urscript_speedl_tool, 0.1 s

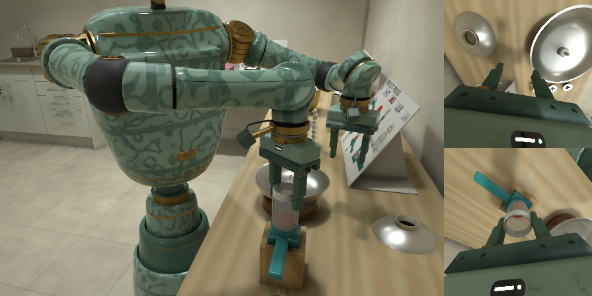R 111 331 530, 0 100 -2, -54 1 84, 50. L 305 346 738, 0 100 1, -82 -1 57, 60. Base. Camera 1318, -1 39 92, 100 4 0

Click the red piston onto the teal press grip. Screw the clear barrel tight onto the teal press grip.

speedl(in_tool([0.000, 0.000, 0.000, 0.00, 0.00, 0.00]), a=5) # right
rq_move(104) # right
speedl(in_tool([0.000, 0.000, 0.000, 0.00, 0.00, 0.00]), a=5) # left
rq_move(116) # left
set_base([0.000, 0.000, 0.00])
